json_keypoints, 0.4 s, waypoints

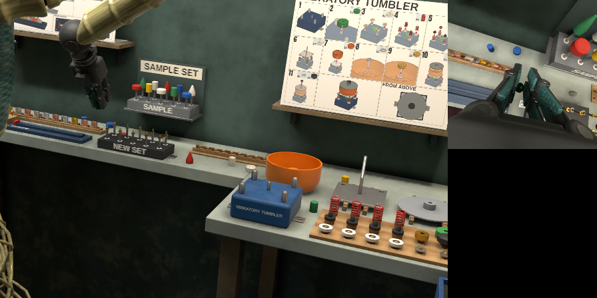R 468 189 118, 42 39 -82, 68 -73 0, 15. Camera -31 -1448 520, 47 83 -30, 88 -47 8
{"arm": {"points": [418.5, 142.1, 216.0, 456.4, 201.9, 117.6, 480.3, 176.4, 117.5]}}

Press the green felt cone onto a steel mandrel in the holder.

{"arm": {"points": [442.5, 79.4, 220.2, 485.7, 133.2, 121.5, 499.3, 118.6, 121.5]}}
